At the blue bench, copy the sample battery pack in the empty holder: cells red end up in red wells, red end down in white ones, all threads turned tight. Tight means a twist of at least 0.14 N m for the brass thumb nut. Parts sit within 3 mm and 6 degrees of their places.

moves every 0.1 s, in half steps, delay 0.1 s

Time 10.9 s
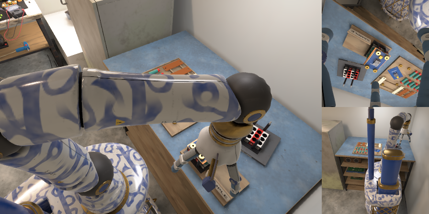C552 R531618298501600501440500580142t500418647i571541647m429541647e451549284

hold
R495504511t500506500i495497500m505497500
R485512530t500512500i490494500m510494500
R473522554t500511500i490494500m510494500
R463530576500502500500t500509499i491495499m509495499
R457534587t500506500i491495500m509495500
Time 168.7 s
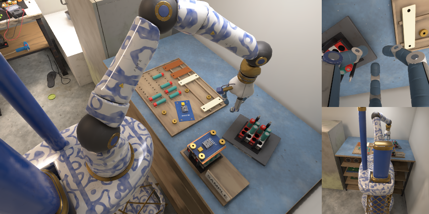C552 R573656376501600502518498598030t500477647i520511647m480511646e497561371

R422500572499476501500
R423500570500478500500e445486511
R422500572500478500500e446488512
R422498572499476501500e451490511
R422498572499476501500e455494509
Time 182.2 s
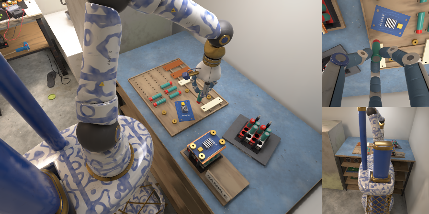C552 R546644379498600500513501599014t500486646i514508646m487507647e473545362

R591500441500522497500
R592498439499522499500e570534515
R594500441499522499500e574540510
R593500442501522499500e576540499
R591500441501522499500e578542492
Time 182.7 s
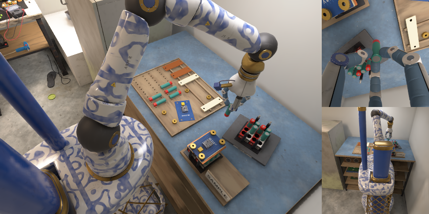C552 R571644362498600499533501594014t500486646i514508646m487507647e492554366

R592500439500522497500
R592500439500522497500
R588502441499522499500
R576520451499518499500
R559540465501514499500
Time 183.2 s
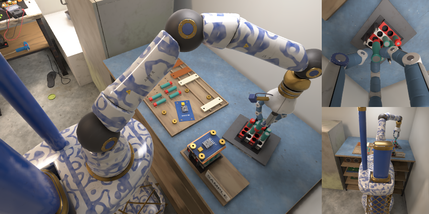C552 R596644345498600499552502586014t500486646i514508646m487507647e515567360

R532552481
R511554494e511524505
R499548501500500497500e503518514
R499536501
R499520501
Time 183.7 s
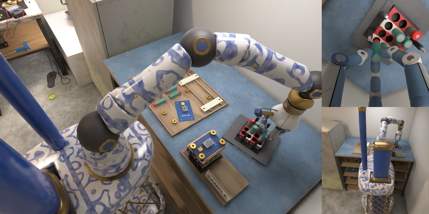C552 R601657342498600499556502583014t500486646i514508646m487507647e524577357

hold
hold
hold
R500500500499500496500
R497502500498500493500
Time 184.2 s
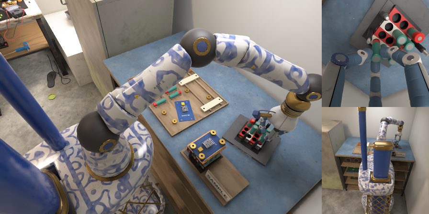C552 R601660342499600499556501583014t500486646i514508646m487507647e524577358

R497508500m509497496
R500516500500500497500
R501526501
R499530501
R499518499
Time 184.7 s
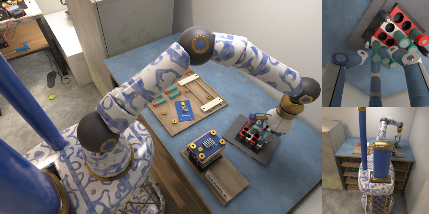C552 R601663342502600499556500583014t500486646i514508646m488508647e523577359

hold
R500500500
hold
hold
hold
Rt500502499i496499498m504498498
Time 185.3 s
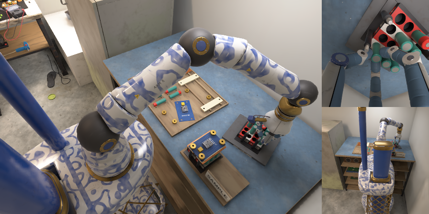C552 R601666342502600499556500583014t500486646i514508646m488508647e524578360

R500498500t500501500i499500500m501500500
Rt500499500i501500500m499501500
Rt500498500i501501500m499501500
Rt500497500i502501500m498501500
Rt500497500i502501500m498501500
Rt500497500m497502500
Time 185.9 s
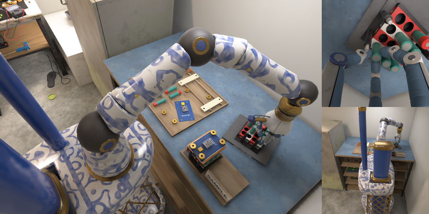C552 R601666342502600499556500583019t500484647i516509647m486509647e524578360

Ri500500499
hold
Rt500499500m499500499
hold
Ri500501501
R499484501t500497500i503502501m497501500
R499456501
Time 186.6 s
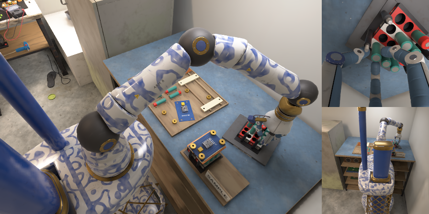C552 R601665342502600499556500583024t500480647i517510646m483510646e524578360

R479446513500494500500
R445462533499482501500e449454526
R419478549499474501500e431448536
R409490556500472503500e424448532
R406498557500470503500e424452524
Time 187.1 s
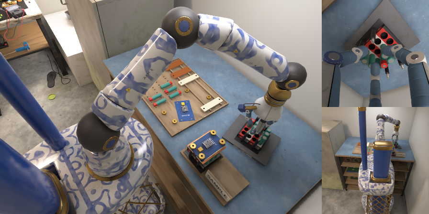C552 R589656350503600499543500590030t500477647i520511647m480511647e513568364

R407500558500470503500e424454518
R406500559500470503500e425458511
R405500558499470501500e425460505
R405500558499470501500e428464500
R406498559500468503500e432466495
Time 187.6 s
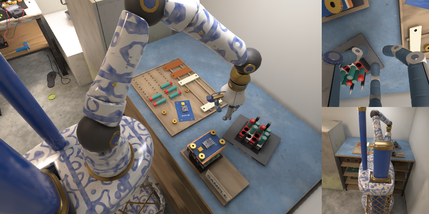C552 R566656364503600500520500598030t500477647i520511647m480511647e492555367

R407500558500470503500
R407500558500470503500
R406500557500470503500
R407498558500470503500e443482487
R407498558499470501500
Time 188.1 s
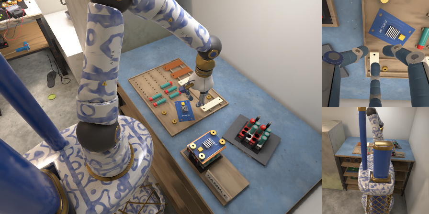C552 R538656382502600500488500599030t500477647i520511647m480511647e474546364

R407500558499470501500
R409500556500470503500
R407498558500470503500
R409502556500470503500e463496495
R409510556500468503500e465502505
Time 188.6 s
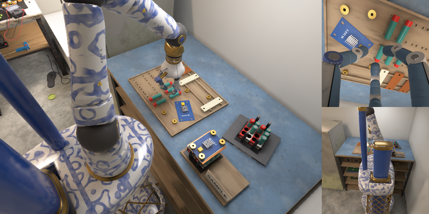C552 R512655399501600500461501592030t500477647i520511647m480511647e461543360

R422530549501474501500e473510519
R444554535501484501500e485522536
R468572519500492503500
R487576507
R499558501
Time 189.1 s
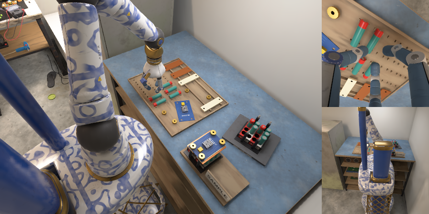C552 R496668409500600499445501584030t500477647i520511647m480511647e455547367

R501526499
hold
hold
hold
R503516500
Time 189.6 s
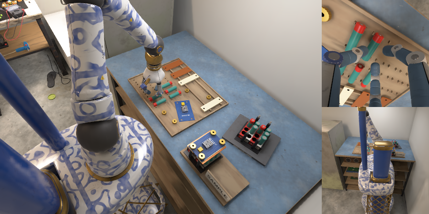C552 R496674409500600500446500584030t500477647i520511647m480511647e457550372

R504532501
R504534501
R500528500
R499516499
hold
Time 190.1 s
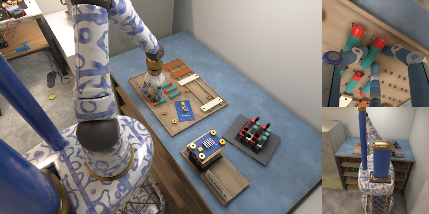C552 R497681409500600500446500584029t500477647i520511647m481511646e459554376

R500502500
Ri497499500m501500501
Ri495498500m503499501
Rm503498501
Ri495497500m504498500
Ri495497500m505497500
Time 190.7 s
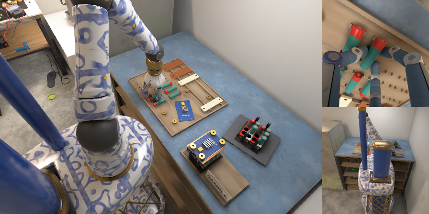C552 R497681409500600500446500584025t500477647i515509647m483510647e459554376

Ri495497500m505497500
Ri495496500m505497500
Ri494496499m500500499
Ri494496499
Ri494495499
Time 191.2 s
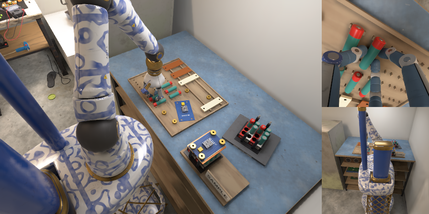C552 R497681409499600500446500584019t500476647i511507648m487508647e459554376

Ri494495499m499500500
Rt500503499i497497498m501499500
Rt500505498i496496497m502499499
hold
Rm502499499
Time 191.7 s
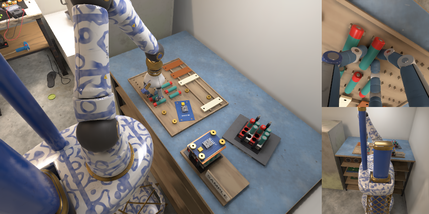C552 R497681409499600500446500584017t500476647i508506647m487508646e459554376

Rt500504499
hold
R503496500
R503468500e484486482
R499438501e478472465
R485436507497500506500e483476469
R475450517490500513500
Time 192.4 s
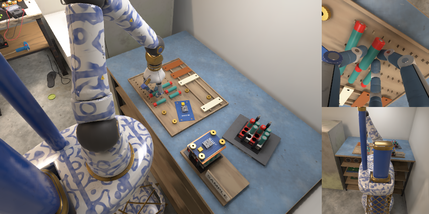C552 R496672409499600500446499584016t500476647i508507647m488507645e457551372

R462472527483500523500
R452488532479500530500
R448498536478500531500
R447500538479500533500
R444500538479500533500
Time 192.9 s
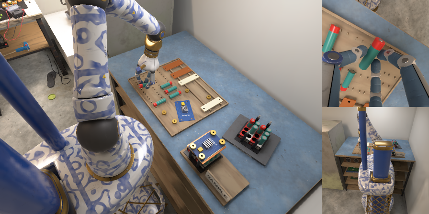C552 R484667417476596484446501584016t500476647i508507647m488507645e457555377

R444502538479500533500
R444504538481502534500e519558549
R445502536481502534500
R444502538479500533500
R445504536479502533500
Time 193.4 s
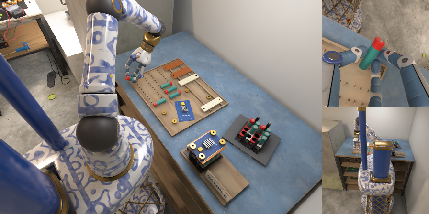C552 R468667427450580467445500584016t500476647i508507647m488507645e462569390

R450512535481502534500
R458520529482502533500
R471536519489502520500
R482546510
R490530504500502503500
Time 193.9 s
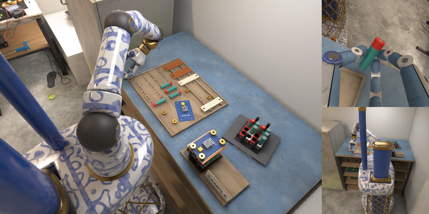C552 R456672434434561456445500584016t500476647i508507647m488507645e468588399

hold
R500502500
hold
hold
hold
R504510501
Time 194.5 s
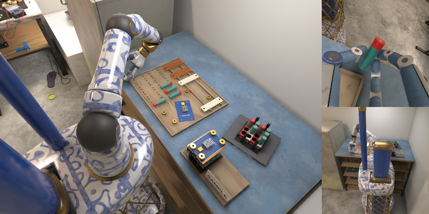C552 R455675434433560457446500584016t500476647i508507647m488507645e469591400

R507518504499500501500
R510514507e503526508
R510504507
R507500507499500499500
R510498507497500500500
